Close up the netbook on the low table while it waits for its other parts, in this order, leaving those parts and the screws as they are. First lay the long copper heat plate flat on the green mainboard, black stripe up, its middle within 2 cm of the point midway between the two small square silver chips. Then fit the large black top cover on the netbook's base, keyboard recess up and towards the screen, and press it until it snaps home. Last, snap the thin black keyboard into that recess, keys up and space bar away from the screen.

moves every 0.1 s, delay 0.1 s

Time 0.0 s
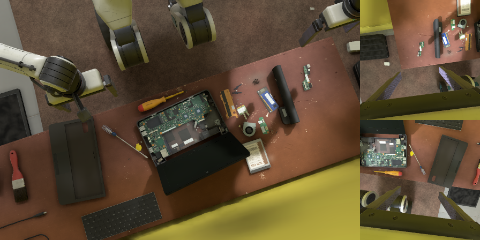C582 R438736298500600500406500467128e370683328 L605734347500600500406500467128e608664422

hold
R500503500 L500503500
R500510500e500509500 L500510500e500509500
R500517500e500518500 L500517500e500518500
R500520500e500521500 L500520500e500521500
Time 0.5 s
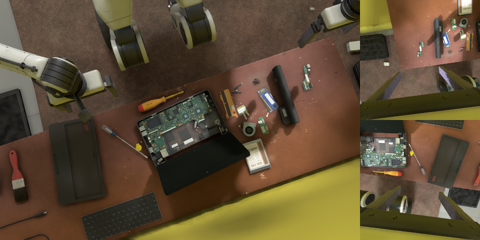C582 R438739298500600500406500467128e370684328 L605737347500600500406500467128e608666422

R500517500e500518499 L500517500e500518500
R500510500e500512499 L500510500e500512500
hold
hold
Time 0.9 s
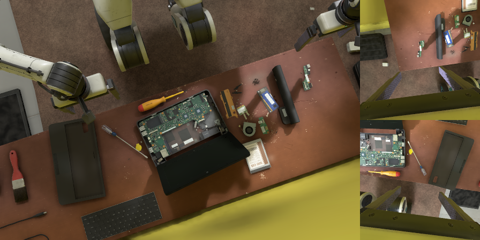C582 R438745298500600500406500467128e370692327 L605743347500600500406500467128e608674422

hold
hold
L500501500
L496502497500500500460
L488504493500500500460
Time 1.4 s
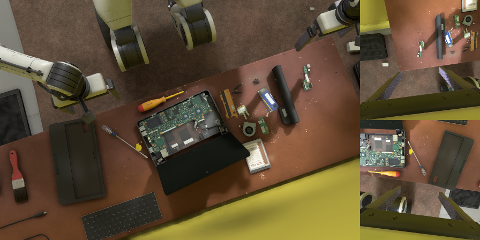C582 R438745298500600500406500467128e370692327 L605743347500600500406500467128e608674422

L478507487500500500460
L469509481500501500500
L463511477
L461512476500501500460
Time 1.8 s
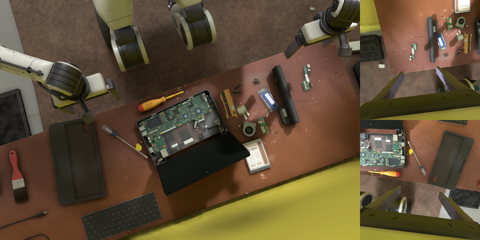C582 R438745298500600500406500467128e370692327 L594747340500600500405500468098e606682416

L460513476500501500460
L459513476500501500472
L460512476
L460512476499501500500
